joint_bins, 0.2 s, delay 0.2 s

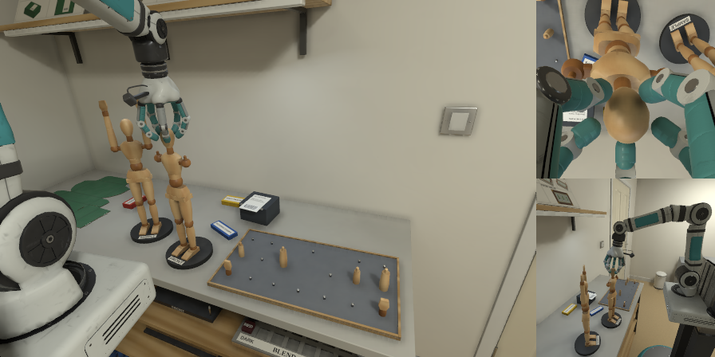R joints -6 -1 111 4 64 -27, 513 64 408, 11 8 -99, 85 51 14, 45, tips 0 -31 146, 29 -9 146, 18 24 146, -18 24 146, -28 -9 146. Torso joints 752. Camera -141 -408 600, 88 26 -41, 26 -96 -4

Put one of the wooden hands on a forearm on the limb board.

128 127 124 128 133 128 77 128 128 128 128 128 128 128 128 128 128 128 128 128 128 128 128
